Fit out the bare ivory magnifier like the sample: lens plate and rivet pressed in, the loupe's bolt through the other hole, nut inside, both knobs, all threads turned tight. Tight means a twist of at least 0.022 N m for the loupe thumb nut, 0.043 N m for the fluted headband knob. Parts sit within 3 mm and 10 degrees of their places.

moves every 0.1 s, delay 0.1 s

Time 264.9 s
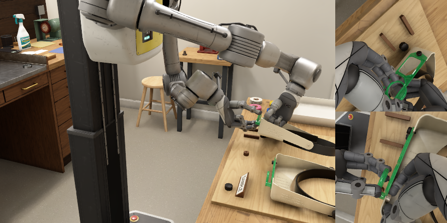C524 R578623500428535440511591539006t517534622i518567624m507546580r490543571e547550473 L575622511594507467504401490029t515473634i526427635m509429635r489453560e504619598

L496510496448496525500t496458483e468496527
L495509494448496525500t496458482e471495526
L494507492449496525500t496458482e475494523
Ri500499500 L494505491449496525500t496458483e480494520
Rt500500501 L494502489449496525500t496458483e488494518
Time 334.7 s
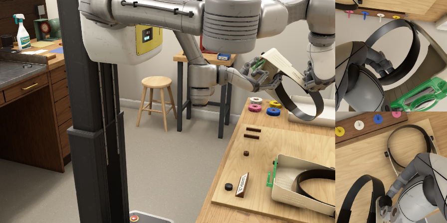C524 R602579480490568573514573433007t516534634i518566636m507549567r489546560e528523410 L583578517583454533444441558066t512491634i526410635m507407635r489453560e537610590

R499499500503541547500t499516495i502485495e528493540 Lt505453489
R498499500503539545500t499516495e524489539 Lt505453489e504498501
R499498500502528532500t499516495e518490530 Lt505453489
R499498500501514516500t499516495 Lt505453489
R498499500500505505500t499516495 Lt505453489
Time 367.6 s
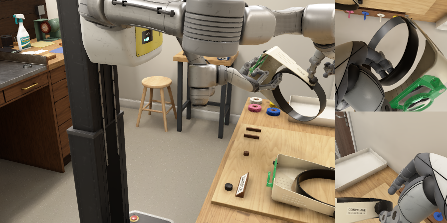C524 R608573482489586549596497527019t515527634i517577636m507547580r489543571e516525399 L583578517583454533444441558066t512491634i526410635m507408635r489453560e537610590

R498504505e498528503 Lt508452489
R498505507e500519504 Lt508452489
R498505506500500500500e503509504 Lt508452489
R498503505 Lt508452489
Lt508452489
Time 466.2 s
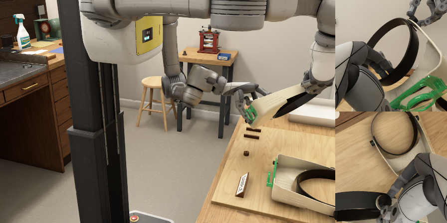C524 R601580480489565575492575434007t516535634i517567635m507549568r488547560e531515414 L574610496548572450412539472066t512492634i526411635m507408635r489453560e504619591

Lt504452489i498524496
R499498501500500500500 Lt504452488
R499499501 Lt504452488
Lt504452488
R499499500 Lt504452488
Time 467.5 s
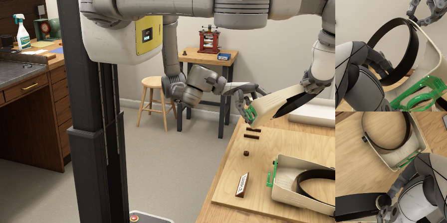C524 R601579480489565575483573434007t516535634i517567635m507549568r488547560e532515416 L574610496548572450412539472066t512492634i526411635m507408635r489453560e504619591

R500499501503536540500 Lt504452489
R500499501504537542500 Lt504452489
R499499501503526529500 Lt504452488
R498498500501511513500 Lt504452488
R497498500t500504499 Lt504452488
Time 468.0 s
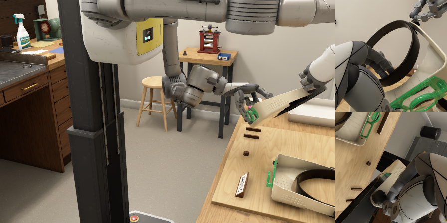C524 R602579480496556583419546465000t518545631i518559633m507549568r488547560e540520427 L574611496548573451412539472066t512492634i525410635m507408635r489453560e504619591

Rt499500501i500498500 Lt504452488
Rt498496501i499502501 Lt504452488
Rt499496501m500500501r500499501 Lt504452488
Rt499496501i500503501m500499503r501499502 Lt504452488
Rt499493502i499507502m499499509r501498508 Lt503452488
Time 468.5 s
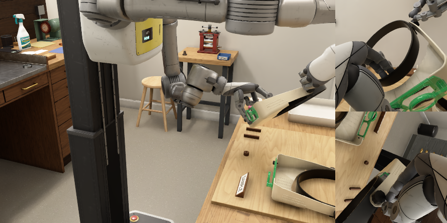C524 R601579480496556583418545465000t517541632i518560634m507548568r489546561e540520428 L574611496548573451412539472066t512492634i525410635m507408635r489453560e504619591

Ri499507502 Lt503452488
Ri499505501m500500505r500499506 Lt503452488
Ri499502501m500500502r500499504 Lt503452488
Ri500499500m500500502 Lt503452488
Ri500497499m500500502 Lt503452488
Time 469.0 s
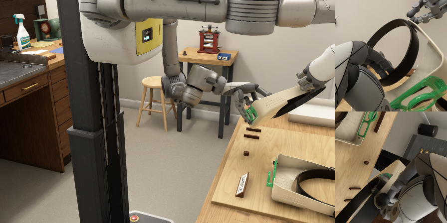C524 R601579480496556583418545465007t516535634i516569636m507547578r489543571e540520428 L574610496548572451412539472066t512492634i526410635m507408635r489453560e504619591

Ri500498499m500500502 Lt503452488
Rt500496500i500503499m500500502 Lt503452488
Rt499493500i500507500 Lt503452488
Rt499493500i500508500 Lt503452488
Ri499505500 Lt503452488
Ri500501500 Lt503452488
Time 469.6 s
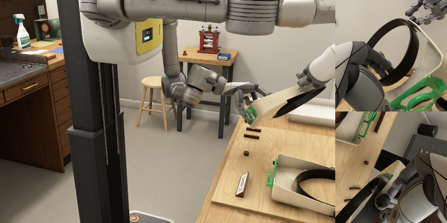C524 R601579480496556583418545465017t515528634i517575635m507547580r489543571e540520428 L574610496548572450412539472066t512492634i526410635m507408635r489453560e504619591

Lt503452488
Lt503452488
R499499500 Lt503452488
R500502498502497498500 Lt503452488
R503505496505494497500 Lt503452488
R505507495506491495500 Lt503452488
R505508496506489492500 Lt503452488
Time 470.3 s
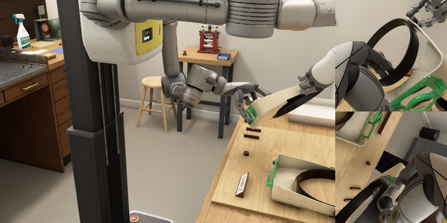C524 R602580479493552585421549463018t515527634i517575635m507547580r489543571e541522429 L573610496548572450412539472066t512492634i526410635m507408635r489453560e504619591

R503506498504482481500e497499495 Lt503452488
R500501500501475468500 Lt503452488
R498497501499470460500 Lt503452488
R497497501500469458500 Lt503452488
R498497501500469458500 Lt503452488
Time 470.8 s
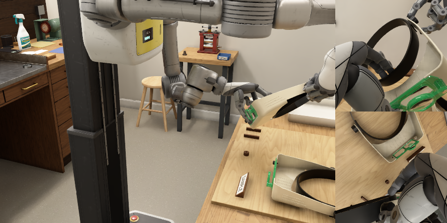C524 R604582478483556581473577442018t515526634i517575635m507547580r489543571e537520422 L573610496548572450412539472066t512492634i526411635m507408635r489453560e504619591

R499498502500469458500 Lt503452488
R498498503501469458500 Lt503451488i498523496m499522495
R497498502501470459500 Lt503451488
R496498501501480471500 Lt503451488
R497498501501492487500t500502500 Lt503451488
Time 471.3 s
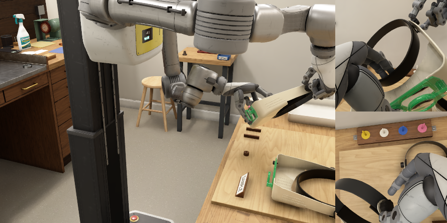C524 R603582478485568572559564451019t514526634i517575635m507547580r489543571e522524404 L574610496548572451412540473066t512492634i526411635m507408635r489453560e504619591

Lt503451488
Lt503451488
Lt503451488
R499499501500500500500 Lt503451488
Rt500501499 Lt503451488
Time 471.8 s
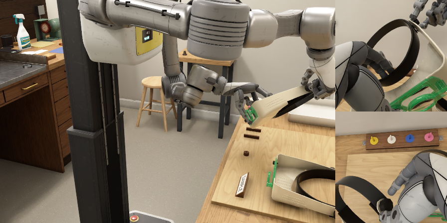C524 R604582478487568572564561454018t515527634i517575635m507547580r489543571e519525402 L574610496548572451412539473066t512492634i526411635m507408635r489453560e504619591

Lt503451488
Lt503451488
Lt503451488
Lt503451488
Rt500501500 Lt503451488
Lt503451488
Lt503451488
Lt503451488
R498499501 Lt503451488
R496497502 Lt503451488
R495496503 Lt503451488
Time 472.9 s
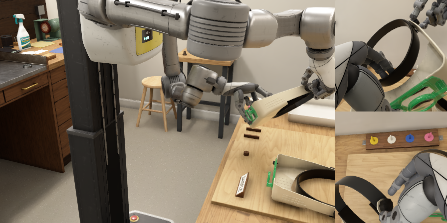C524 R603582478487568572564561454018t515527634i517575635m507547580r489543571e519525402 L574610496548572451412539473066t512492634i526411635m507408635r489453560e504619591

R496497502t500501501 Lt503451488
Rt500500501 Lt503451488
Rt500499500 Lt503451488
Rt500503500i499498500 Lt503451488
Rt501506500i499495500 Lt503451488
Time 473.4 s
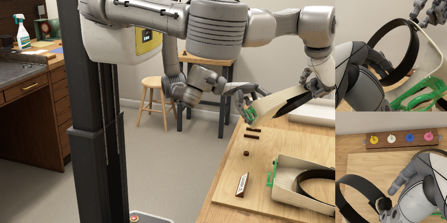C524 R602581479487568572564561454018t515527634i517575635m507547580r489543571e519525401 L573610496548572450412539472066t512492634i526411635m507408635r489453560e504619591

Ri500495500 Lt503451488
Rt500503500i500494500 Lt503451488
Rt500502499i500498499 Lt503451488
Rt501506498i501495498m500500499r500500499 Lt503451488
Rt501512497i502491497m500500496r500500497 Lt503451488
Rt501510497i501492498 Lt503451488
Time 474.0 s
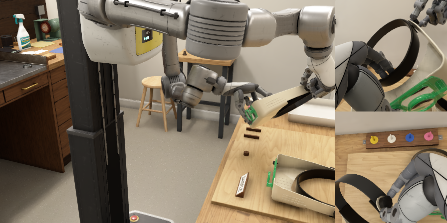C524 R602581479487568572564561454010t515532634i517568635m507547580r489543571e519525401 L574610496548572451412539472066t512492634i526411635m507408635r489453560e504619591

R499498501500501501500t501510497m500500497r500500497 Lt503451488
R499498501500504506500t501510498i501492498m500500497r500500497 Lt503451488
R500499501500508511500t500509498m500500497r500500497e510492509 Lt503451488
R500499501500510513500t501510497i502491497m500500497r500500497 Lt503451488
R500499501499511514500t501512496i501490497m500500497r500501497 Lt503451488
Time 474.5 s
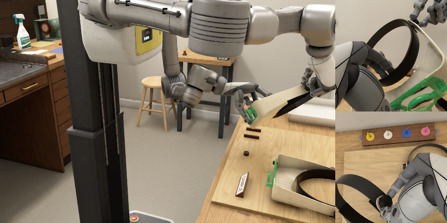C524 R602581479485567573556566451008t516533634i517567635m507547574r490543566e521524403 L573610496548572451412539472066t512492634i526411635m507408635r489453560e504619591

R499499500499511515500t501514496i501490497m500500497r500501497 Lt503452488
R500499500500510513500t501514496i501490497m500500497 Lt503452488
R500499500500506508500t501514496m500500497r500501498 Lt503452488
Rt501513496m500501497 Lt503452489
Rt501513496r499501499 Lt503452489
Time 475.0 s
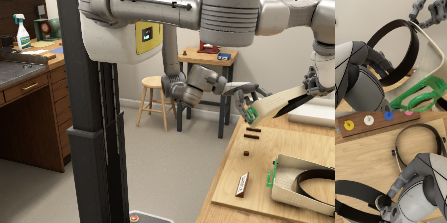C524 R602582479484563576532576443007t516534634i517566634m507548570r489545562e525521407 L574610496548572451412539472066t512492634i526411635m507408635r489453560e504619591

Rt501513496r499502499 Lt503452489
Rt501513496 Lt503452489
Rt501513496 Lt503452489
Rt501513496 Lt503452489
Rt501513496 Lt503452489
Rt501513496 Lt503452489
Rt501513496 Lt503452489
Rt501513496 Lt503452489
Rt501513496 Lt503452489
Rt501513496 Lt503452489
Rt501513496 Lt503452489
Rt501513496 Lt503452489
Rt501508498i501494499 Lt503452489
Rt500501500i500499500 Lt503452489
Rt500499500i500501500 Lt503452489
Lt503452489
Rt500500499i500501500 Lt503452489
Rt500499500 Lt503452489
Rt500497500i500504500 Lt503452489
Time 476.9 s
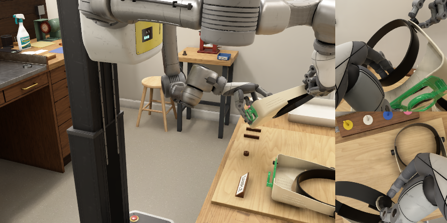C524 R602581479483563576531576443010t515532634i517568635m507548568r488547560e526521408 L574610496548572451412539472066t512492634i526411635m507408635r489453560e504619591

Rt499491500i500509500m500500502r500498504 Lt503452488
Rt498490500m500498508r501497507 Lt503452488
Rt499495500i499506501m500499509r501497507 Lt503452489
Rm500499508r500499506 Lt503452489
Rm499500505r500500504 Lt503452489
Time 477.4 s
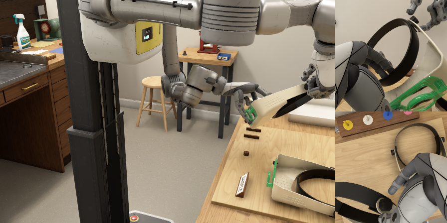C524 R602581479483563576531576443024t514522634i517577635m507547575r489544567e526521408 L573610496548572450412539472066t512492634i526411635m507408635r489453560e504619591

Rr500500503 Lt503452488
Lt503452488
R499497499 Lt503452489
R499494494500499498500 Lt503452489
R499490489500496495500 Lt503452489
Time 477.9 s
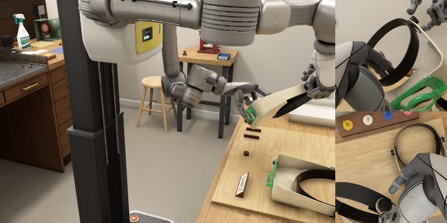C524 R602581478484563576531576443024t514523634i516579636m506547579r489544571e526521408 L574610496548572450412539472066t512492634i526411635m507408635r489453560e504619591

R498487485500492490500 Lt503452488
R498484482500487482500 L500499501501501500500t503452488e508501500
R498482480500479472500e469503473 L504499503503502501500t503452489e517500503
R497481478500473464500e461508469 L509500505507504503500t503452489e524497505
R497480477501471461500 L515501508511506504500t503452489e527494505
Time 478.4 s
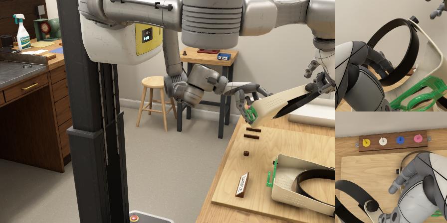C524 R602574469487569571567560455024t514523634i516579636m506547579r489544571e516520399 L575611496546574452411539475066t512492634i526411635m507408635r489453560e507619592

R496481477501471461500 L521502511515509506500t503452489e533492505
R494483476499473462500 L530504515521513509500t503452489e546488506
R486488475496478465500 L537505518527516512500t503452489e559481506
R470500474490487472500 L542506520530518513500t503452489e566474504
R454510474485497479500 L541508519530519513500t503452489e564470503
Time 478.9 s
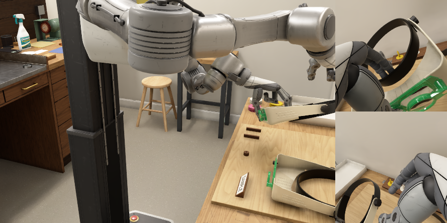C524 R599566455503576564600501494024t514523634i516579636m506547579r489544571e494526385 L589615504524594475404527508066t512492634i526411635m507408635r489453560e527613595

R443515475483503483500 L537514517528517512500t503452489e553471502
R440517476482505485500 L527520514521513509500t503452489e536477501
R439519475482506485500 L515526509512507505500t503452489
R440520476482506485500 L505527504t503452489
R442520476482506485500 L500522502t503452489
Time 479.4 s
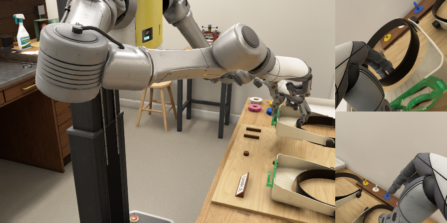C524 R571575440531588535595469493024t514523634i516579636m506547579r489544571e459534378 L603626511506599509407502536066t512492634i526411635m507408635r489453560e549602597

R445519477482506486500e433517510 L499515501t503452489
R450518479484506488500e438511512 L499511501t503452489
R458517482486505490500 L499509501t503452489
R469513487490503492500 L500505501500500500500t503452489i498524496
R478509490493502494500 L500501501t503452489
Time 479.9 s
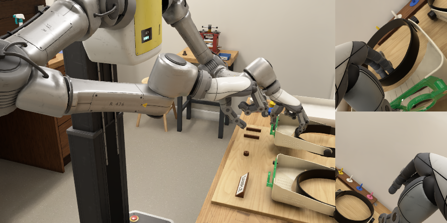C524 R547583428553585506585447497024t514523634i516579636m506547579r489544571e425542383 L603633511506599508407503536066t512492634i526411635m507408635r489453560e547603598

R485506493495502496500 Lt503452489
R489504496496502498500 Lt503452489
R494502499 Lt503452489
Lt503452489
Lt503452489
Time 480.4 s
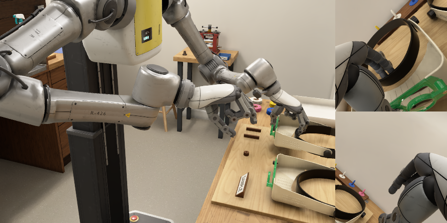C524 R542586425557582499582443499024t514523634i516579636m506547579r489544571e414547388 L603633511506599508407503536066t512492634i526411635m507408635r489453560e547603598

Lt503452489
Lt503452489
Lt503452489
R500498502 Lt503452489
R500498503 Lt503452489
Lt503452489
Lt503452489
Lt503452489
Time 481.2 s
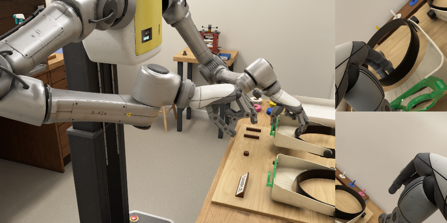C524 R542586425557582499582443499024t514523634i516579636m506547579r489544571e414547388 L603633511506599508407503536066t512492634i526411635m507408635r489453560e547604598

Lt503452489
Lt503452489
Lt503452489
Lt503452489
Lt503452489
Lt503452489
Lt503452489
Lt503452489
Lt503452489
L499499501t503452489
L499503501t504452489
L499507500501500500500t504452489
L499509500t504452489
L499510500501499499500t504452489
L499508501t504452489
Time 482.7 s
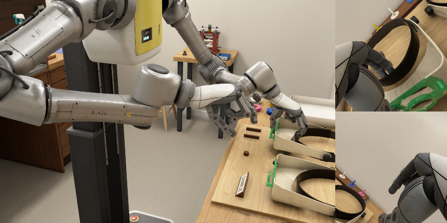C524 R542586425557582499582443499024t514523634i516579636m506547579r489544571e414547388 L603637511506599510407502536066t512492634i526411635m507408635r489453560e546604597

L500505501t504452489
L500503501500500500500t504452489
L499502501t504452489
L499501501t504452489
Lt504452489
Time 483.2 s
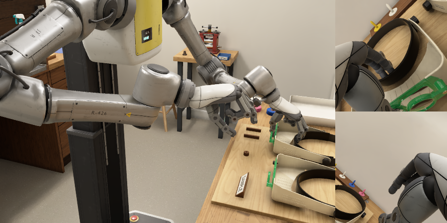C524 R542586425557582499582443499024t514523634i516579636m506547579r489544571e415547388 L603640511506599511406502535066t512492634i526411635m507408635r489453560e545605596

Lt504452489
Lt504452489
Lt504452489
Lt504452489
Lt504452489
Lt504452489
Lt504452489
Lt504452489
Lt504452489
Lt504452489
Lt504452489
Lt504452489
Lt504452489
Lt503458492i498521497m499520496
L499499502t501482499i499509499m499508499
Lt500501500i500499500m500500501
Lm500499500
L500499501i500499500
Lt500499500i500499500m500499499
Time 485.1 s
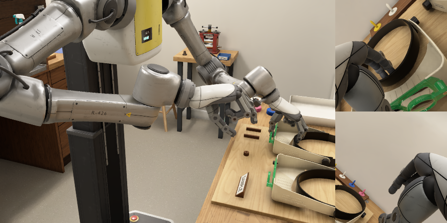C524 R542586425557582499582443499024t514523634i516579636m506547579r489544571e414547388 L603640511506599511406502535070t511495634i526409635m507407636r489453560e545605597

Lt500501500i500498500m500498500
Lt499504499i500495500m500494500r500501502
Lt499506499i500492500m500492500r500502506
Lt499506500i500490500m500491500r500503507
Lt500502501i499494500r500502507
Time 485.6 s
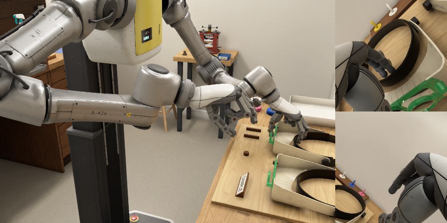C524 R542586425557582499582443499024t514523634i516579636m506547579r489544571e415547388 L603640511506599510406502535080t511499633i526404635m507401636r489454563e545605597

Li499498500m500498500r500501505
L499499501t500498500m500501500
L499494501m500503500
L499487501
L499477501e509494499
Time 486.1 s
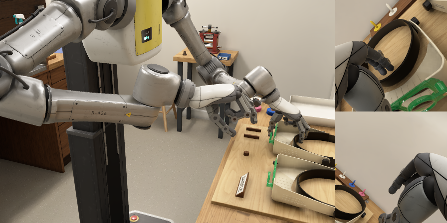C524 R542586425557582499582443499024t514523634i516579636m506547579r489544571e415547388 L603639511506599511406502535086t510500634i525398635m507397636r489456571e545605597

L499470503e511492500
L492464513498502499500e506494512
L483461525496504498500e497497528
L474463540494506496500e486497547
R499498502 L468468549493508495500e476495560
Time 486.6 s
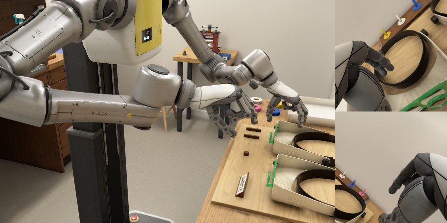C524 R542586425557582499582443499024t514523634i516579636m506547579r489544571e415547388 L600624515508599507408505538086t510500634i525398635m507398636r489456571e547602602

L467473551492508495500e470492565
L469476548492508496500
L475481538494506497500
L482486527496505498500
L488488511497504498500e460522493
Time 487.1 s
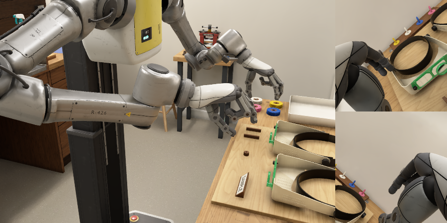C524 R542586425557582499582443499024t514523634i516579636m506547579r489544571e415547388 L585610538517598493414518548086t510500634i525398635m507398636r489456571e533598633

L493492506498503498500e431555445
L494499510499500500500e424556427
L495503510e454529453
hold
hold
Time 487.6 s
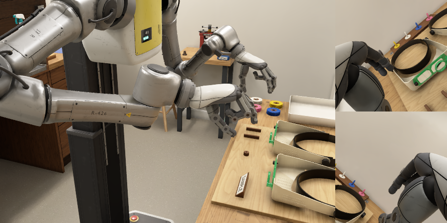C524 R542586425557582499582443499024t514523634i516579636m506547579r489544571e415547388 L581607543518598488416521551086t510500634i525398635m507398636r489456571e506614616

hold
hold
hold
hold
hold
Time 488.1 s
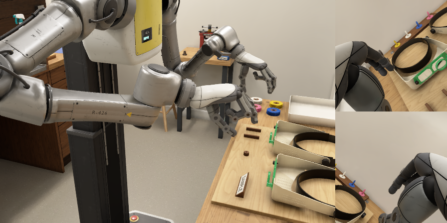C524 R542586425557582499582443499024t514523634i516579636m506547579r489544571e415547388 L582607543518598489416521550086t510500634i525398635m507398636r489456571e506614615

hold
hold
hold
L499499501
hold
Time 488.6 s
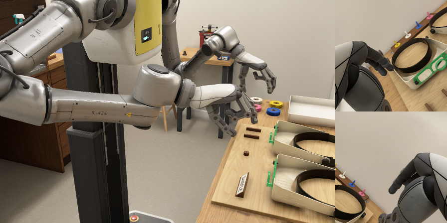C524 R542586425557582499582443499024t514523634i516579636m506547579r489544571e415547388 L582607543518598489416521550086t510500634i525398635m507398636r489456571e506615615

hold
hold
hold
hold
hold
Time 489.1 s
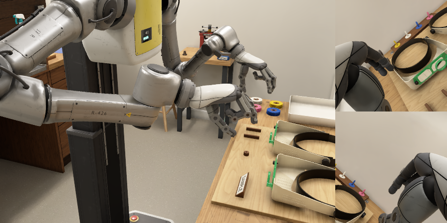C524 R542586425557582499582443499024t514523634i516579636m506547579r489544571e415547388 L581607543518598489416521550086t510500634i525398635m507398636r489456571e506615615

done
